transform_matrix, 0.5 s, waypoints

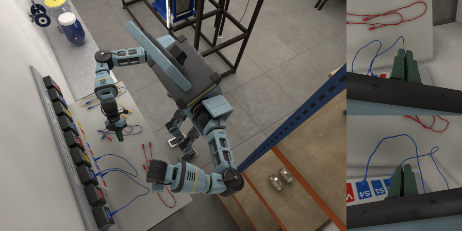R 489 51 1034, 16 59 -79, -67 65 36, 3. L 428 382 1140, 7 -4 -100, 43 91 -1, 3. Base. Camera 452 580 2128, -24 -41 -88, -86 51 -1
right matrix: -0.729 -0.666 0.158 0.489 -0.468 0.654 0.594 0.051 -0.499 0.359 -0.789 1.034; gripper: 0.003
left matrix: -0.903 0.425 0.065 0.428 0.424 0.905 -0.037 0.382 -0.075 -0.006 -0.997 1.140; gripper: 0.003
base: 0.000 0.000 0.000

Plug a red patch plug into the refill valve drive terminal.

right matrix: -0.118 -0.989 -0.088 0.483 -0.846 0.054 0.531 -0.045 -0.520 0.138 -0.843 0.944; gripper: 0.006
left matrix: -0.903 0.425 0.065 0.428 0.424 0.905 -0.037 0.382 -0.074 -0.006 -0.997 1.140; gripper: 0.006
